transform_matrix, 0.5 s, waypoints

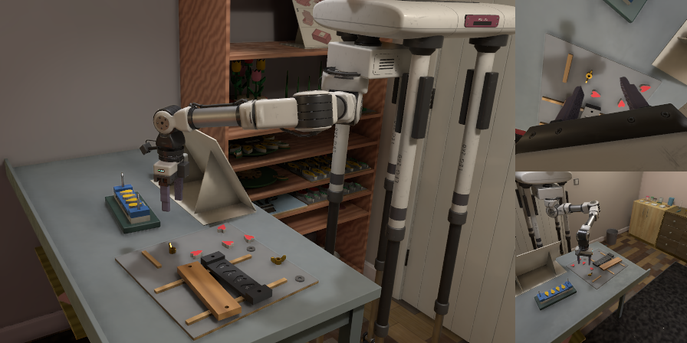R 763 -19 139, 0 0 -100, -70 -72 0, 66. Base. Camera 1135 1133 677, -45 -82 -35, -88 47 3
matrix: 0.717 -0.697 -0.001 0.763 -0.697 -0.717 -0.003 -0.019 0.001 0.003 -1.000 0.139; gripper: 0.066
base: 0.000 0.000 0.000

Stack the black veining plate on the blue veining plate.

matrix: 0.355 -0.935 0.000 0.708 -0.935 -0.355 -0.004 0.162 0.004 0.001 -1.000 0.107; gripper: 0.065
